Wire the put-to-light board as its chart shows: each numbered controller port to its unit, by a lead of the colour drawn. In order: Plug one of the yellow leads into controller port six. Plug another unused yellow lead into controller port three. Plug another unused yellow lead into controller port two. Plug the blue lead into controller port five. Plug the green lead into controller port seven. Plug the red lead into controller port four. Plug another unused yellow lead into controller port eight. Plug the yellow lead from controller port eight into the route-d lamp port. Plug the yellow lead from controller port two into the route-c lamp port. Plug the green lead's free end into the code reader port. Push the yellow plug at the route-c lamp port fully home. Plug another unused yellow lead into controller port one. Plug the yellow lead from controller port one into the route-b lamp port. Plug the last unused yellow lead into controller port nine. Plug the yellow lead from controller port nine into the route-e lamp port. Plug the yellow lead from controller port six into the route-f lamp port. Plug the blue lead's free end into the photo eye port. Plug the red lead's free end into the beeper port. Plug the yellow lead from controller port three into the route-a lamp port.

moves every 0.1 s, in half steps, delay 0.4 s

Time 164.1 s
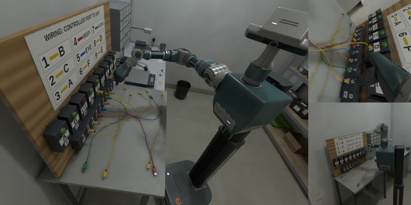C540 R461644463466592520452501412016t516525625i515568626m507543574r490540566l478539559e567596491

R508536546519532515500e524520501
R508536544519532517500e522536495
R506536544517532517500
R506536544517532517500
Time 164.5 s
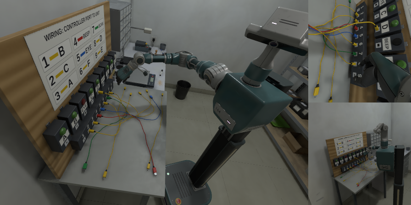C540 R463653477470587539431509428016t516525625i515568626m507543574r490540566l478539559e573600492

R504536546517532517500
R505538548517534517500
R503538552513534515500
R501540556511534513500
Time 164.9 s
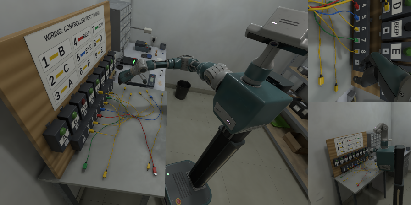C540 R464660486472580553418508444016t516525625i515568626m507543574r490540566l478539559e576606491

R501540554509532510500
R502540542506528506500
R501534528504522504500
R503528512502516502500
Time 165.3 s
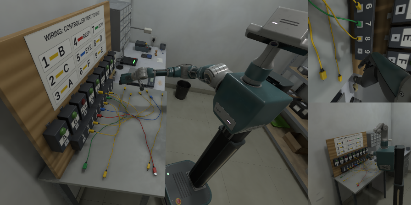C540 R464668498479570568405502468016t516525625i515568626m507543574r490540566l478539559e578624483

R502520502502510502500
R502512498
R502506498502502500500
R502502498500502500500
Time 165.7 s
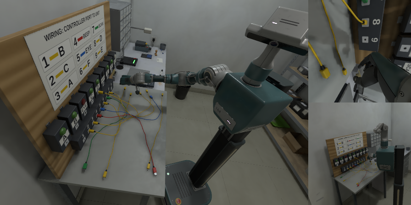C540 R465677506489567573401500486016t516525625i515568626m507543574r490540566l478539559e576633476

hold
R502500500
hold
hold
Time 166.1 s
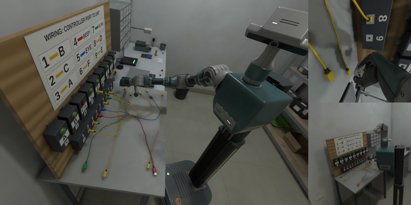C540 R465679506492567574401499489016t516525625i515568626m507543574r490540566l478539559e575635474

hold
R500508508500508500500
R497520516500518500500
R495530520500522500500
R497532516500520500500
R501528510
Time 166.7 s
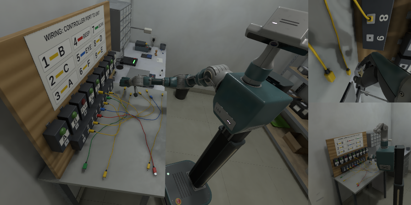C540 R465680506492567574400499490016t516525625i515568626m507543574r490540566l478539559e574635473

R502520502
R502510500
R502506498
R502504498
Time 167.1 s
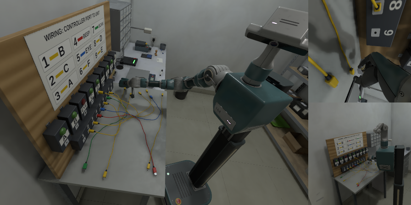C540 R464686510503567574400500504016t516525625i515568626m507543574r490540566l478539559e568639468

R502502498500502500500
hold
R504500500
hold
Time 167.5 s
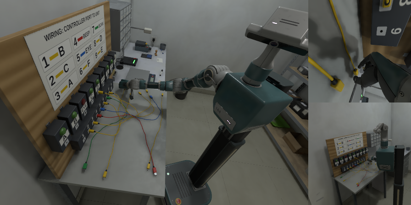C540 R464689510503567574400500504016t516525625i515568626m507543574r490540566l478539559e568640467

hold
R502498498
hold
hold
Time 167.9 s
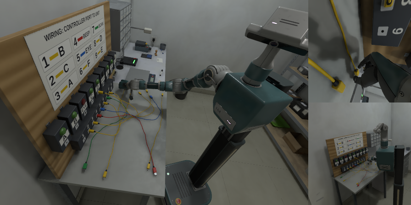C540 R464690510504567574400500505016t516525625i515568626m507543574r490540566l478539559e568640466

hold
Rt499506500i500494500
hold
Rt500506500i500493500
Rt500506500i500493500
Rt500506500i501493500
Rt500506500i501493500
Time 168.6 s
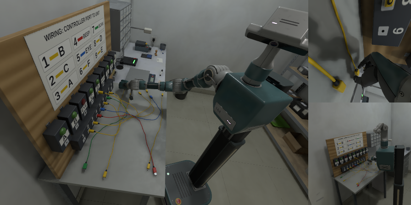C540 R464690510504567574400500505010t515529625i515564626m507543574r490540566l478539559e568640466

Rt500504498i501495498
Rt501509497i502490496m500500498r500500498l501500499
Rt502514495i503485494m500500497r500500497l501500497
Rt502516494m500500497
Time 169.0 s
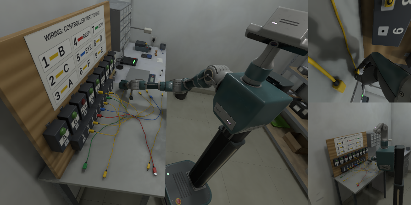C540 R464690510504567574400500505003t515533625i516559627m507543574r490540566l478539559e568640466

Rt502516495i502485495m500500497r500500497
Rm500500497r500500497l500500498
R502490498t502514495i502484494m500500497l500500498
R502474498m500500497r500500497l500501498
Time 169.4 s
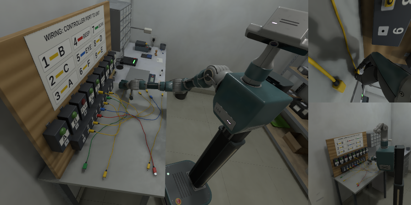C540 R464690510504567574400500505001t515534624i517558626m507543571r490540563l479540557e568640466

R503456490500496500500
R507442476500490500500m500500497r500501497l500501498
R508434454500482500500
R508434429500474498500m500500497l500501498
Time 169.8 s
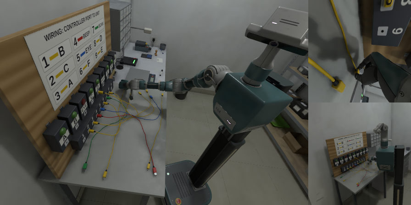C540 R464688510504567574400500505001t515534624i517558626m507544568r490540560l479540555e568639467

R507438413500468496500t503515495i501485494m500501498r499501498l500501498
R505438410500466496500
R503440410500466494500
R501440410500468494500m500501499r500502499
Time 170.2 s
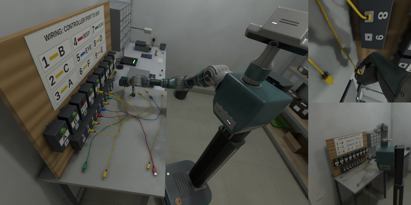C540 R464677504497567574400500496001t515534624i517557626m507544565r490541558l478541553e572637471

R499440410500470494500
R497440412500468494500
R497438412498468494500
R497438412498466496500
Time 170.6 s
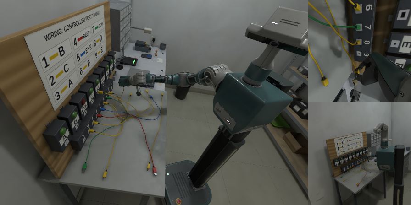C540 R464665486482567572404503473002t516534624i516557626m507545563r490541556l478542551e576632477

R497438412498466498500
R497440412496464498500
R499440414496464498500
R499440414496462500500
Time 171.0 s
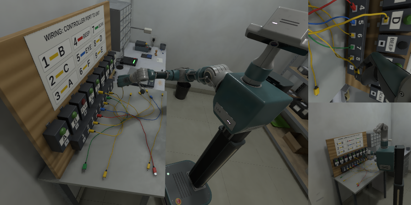C540 R463651465467569565414507450002t516534624i516557626m507545563r490543556l478542551e572623482

R499446414496460502500
R499454412494460502500
R497466410494460502500
R495476408496460504500
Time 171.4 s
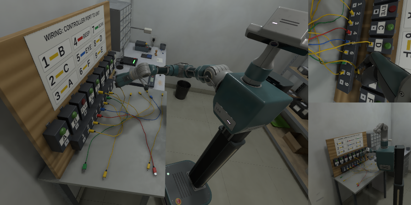C540 R461639447452570553430506429002t516534624i516557626m507545563r490543556l478542551e567615484

R491486408496458504500
R489492406496458504500
R483498407496460504500
R479506405496460504500
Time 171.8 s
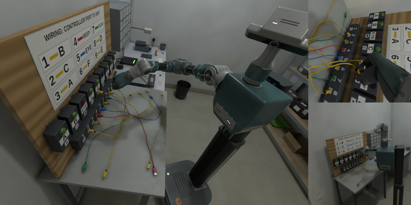C540 R460631428438570536452503412002t516534624i516557626m507545563r490543556l478542551e561611484

R472516419498466502500
R463524446498476502500
R460522472498486502500
R465516490
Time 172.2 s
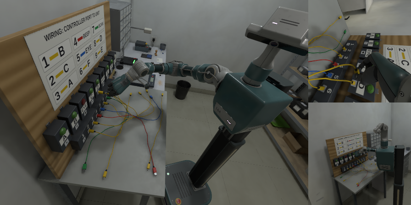C540 R456631408429569515479500402002t515534624i516557626m507545563r490543556l478542551e553615477

R476510497500498500500
R486506499
R494502500
R498500500
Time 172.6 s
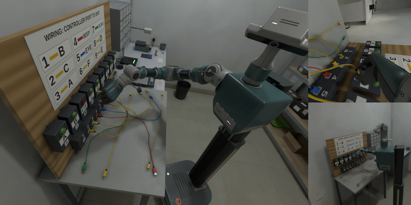C540 R448636401427568506491499400002t515534624i516557626m507545563r490543556l478542551e546620470

hold
hold
R502498498
hold
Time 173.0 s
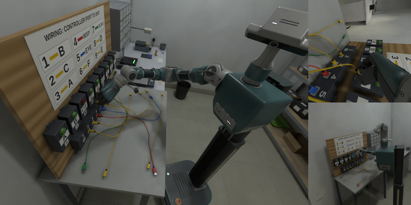C540 R445637401427568506491500400002t515534624i516557626m507545563r490543556l478542551e545621469

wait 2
R496498498
R490498499500500498500
R486498499
R488500501
R490498501
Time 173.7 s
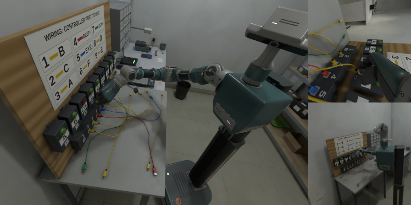C540 R445637401427568506491500400002t516534624i516557626m507545563r490543556l478542551e544621468

R494498500
R494498502
hold
hold
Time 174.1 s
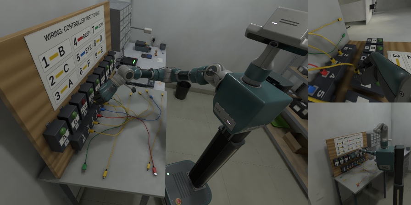C540 R442637401428569506491499400002t516534624i516557626m507545563r490543556l478542551e543621467

hold
hold
R496498500
hold
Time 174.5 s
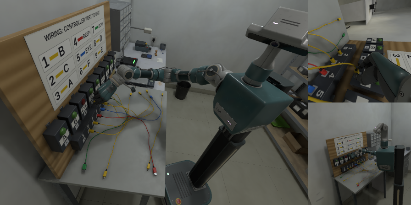C540 R441637401428569506492499400002t516534624i516557626m507545563r490543556l478542551e542621466

Rt501521492i504479491m500500501r500500501
R496500504t502531487i506470485
R494498504t502532486i506469484
R492498504t503532486
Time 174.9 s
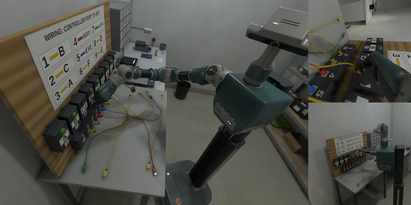C540 R441637401428569506492499400002t517534624i516557626m507545563r490543556l478542551e542621466

R492498504i506469483m500500499r500500499
R492500504
hold
hold
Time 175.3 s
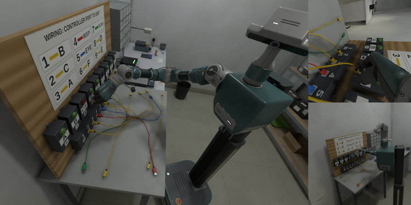C540 R441637401428569506492499400001t516535624i517557626m507545564r490543556l478542551e542621466

hold
R490500505
R488500505
hold
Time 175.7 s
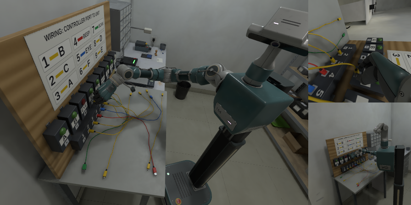C540 R441637401428569506492499400001t516535624i517557625m507545563r490543556l478542551e542621466

R486500505
hold
hold
hold
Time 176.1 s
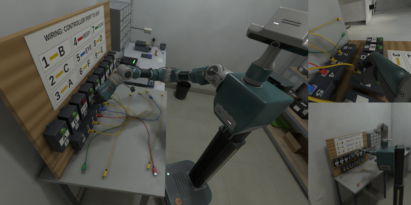C540 R441637401428569505492499400001t516534624i517557625m507545563r490543556l478542551e541621465

R496500502t501517494i502484493
R502498500500500500500t500499500i500499500
R502498498i500501500
R502498498t501498500i501501500
R510500497500500506500t500499500i500502500
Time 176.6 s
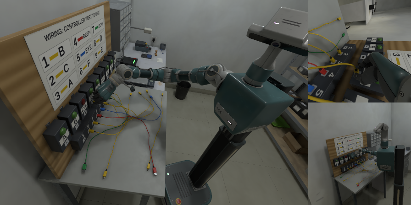C540 R440637401428569505492499400001t517534624i517557625m507545563r490543556l478542551e541621465

R520502497501500514500t500498500i500502500
R524504497503500516500t499497500i499504500m500499504r500499504l500499503
R524504497503500516500t499498500
R522504495501500516500m500499507r500498507l501498506
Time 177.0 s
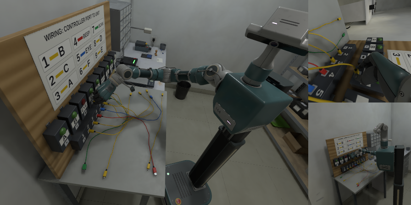C540 R440637401428570505492499400005t517532625i516559626m507545563r490543556l478542551e541621466

R522504495501500516500t499501500m499500504l500499503
Rr500500504l500500503
Rm500500502r500500502l500500502
Rm500500502r500500502
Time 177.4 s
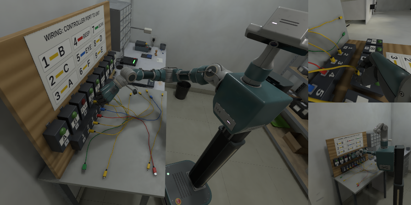C540 R444637401421561506492500400009t516529625i516563626m507544566r490542559l478541553e548622470

Rm500500502
Rt500504500i500497500m500500504r500499502l501499502
R504500500t500506500i500494500
Rt500506500
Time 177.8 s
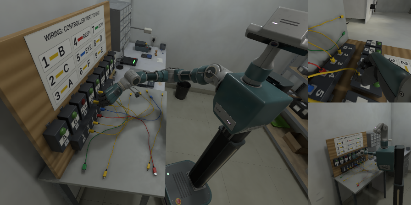C540 R446638401418557506492500400009t515530625i516563626m506544570r490541564l478540557e549623471

R504500498t500505499i500495499
Rt501514495i502487495m500500498r500501498l500501498
Rt499502499i500499500m500499500r500501500l500501500
hold
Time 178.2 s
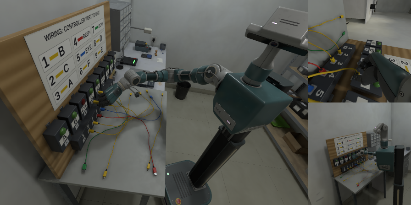C540 R446638401418557506492500400003t515534625i516560626m506544574r490540566l479539560e550623471

Rt500508498i501493498m500500499r500500499l500499500
Rt502516494i503485493m500500497r500500497l500500497
Rt502516494i503484493
R502496500t501513496i502488496m500500497r500500497l501501497
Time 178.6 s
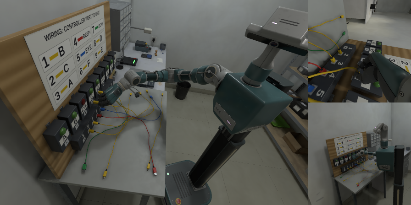C540 R446638401418557506492500400000t515538624i516556625m507544573r490541565l479540558e550623471

R500494500t501513496i502488496m500500497r500500497l501501498
R496494500t501514495i502486495m500500497l501501498
R494496502t501512496i502489496m500500497r500500497l500500498
R492498502t500508497i501492497m500500497l500500498
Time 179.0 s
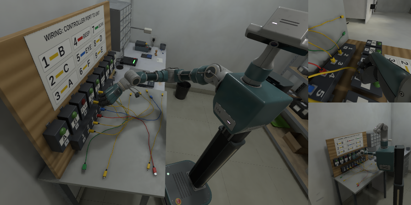C540 R446638401418557506492500400000t516539624i517555625m507543572r490541563l479539557e550623471

Rt500506498i501494498m500500497r500500497l500500498
R492500502t499504499i500496499r499501498
Rt499504499i500497499m500501499r499501500
Rt499503499i500498499m500500501r500501502l500500501
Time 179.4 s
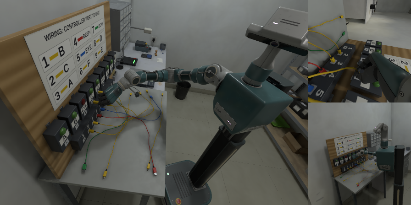C540 R446637401418557506492500400000t516539624i517555625m507544568r490541560l479540554e549622471

Rt499503499m500500503r500500503l500500502
Rt499502500i500499500m500499504r500500503l500499503
Rt499505499i500496499l500499503
R490498503t500515495i502487495l501500501
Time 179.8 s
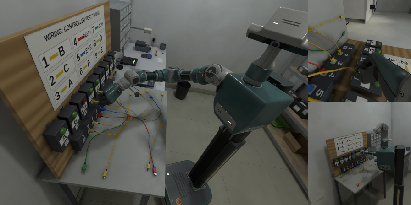C540 R446637401418557506492499400000t516538624i516555625m507544565r490541558l479541552e549622471

R486496503t502524490i504478490m500501498r500500499l501501499
R484496503t502529486i505473486m500500497r500500497l501501498
R482498505l500500498
Rt502527487m500500497r500501497l500500498
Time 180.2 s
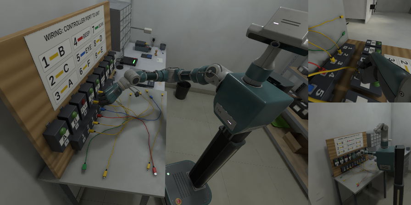C540 R446637401418557506492499400000t516538624i516555625m507543569r490541561l478540556e549622471

R482500505m500500497r500501497l500500498
R482500505
Rm500501498r500501498l500501498
hold
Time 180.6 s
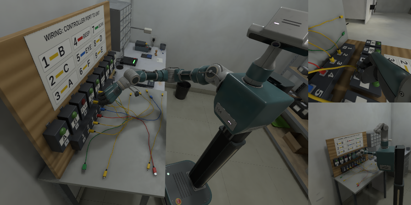C540 R445637401418557506493499400000t517540624i517554625m507543567r490541559l479540554e548622470

hold
R492500502t501524489i504477488l500500501
R502500500500500500500t499511495i501489495m500501503r500499502l500500503
R504500498t498496500i499504500m500497506r500498507l501498507
R502500498t499490501i499509501m500499506r500498506l501498504
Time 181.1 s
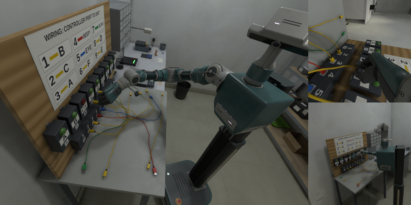C540 R445637401418558505493499400000t517540624i517554625m507545563r490543556l478541551e548622470

R504502496500502502500t499489501i499511501l500499503
R506504496500502504500t499490501i499510501m500500502r500500502l500500502
R508504496t499496500i499504500m499500502r500500502
Rt500501500i499500500
